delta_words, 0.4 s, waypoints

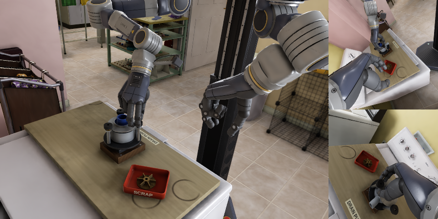R -49 421 666, 0 100 1, -26 1 -97, 28, tips 15 25 125, 23 68 125, 6 68 125, -10 43 56, -22 42 51. L 145 294 464, -1 100 0, 71 0 -71, 29, tips 15 -24 124, 24 -69 125, 6 -69 125, -10 -40 66, -21 -40 59. Base. Camera 567, 4 49 87, 100 -7 0

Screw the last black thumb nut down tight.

R right 1 up 2 near 2 ccw 34 close 1t500501500i500500500m500500500r500497506l501497505 L right 1 near 1 close 1t500500500i501499500m500500500l500500500 B500500500
